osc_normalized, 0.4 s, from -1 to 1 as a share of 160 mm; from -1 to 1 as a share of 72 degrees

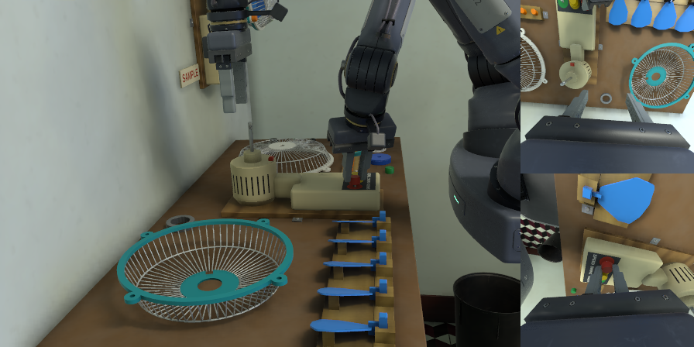R 362 51 81, 15 -37 -92, 93 36 1, 19. L 561 129 242, 0 0 -100, 0 100 0, 70. Base. Camera 311 1009 407, 23 -92 -31, -97 -21 -8

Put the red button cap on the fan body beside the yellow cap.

[0.003, -0.003, -0.017, 0.000, 0.000, 0.000, 0.38, 0.000, 0.000, 0.000, 0.000, 0.000, 0.000, -0.27, 0.000, 0.000, 0.000]
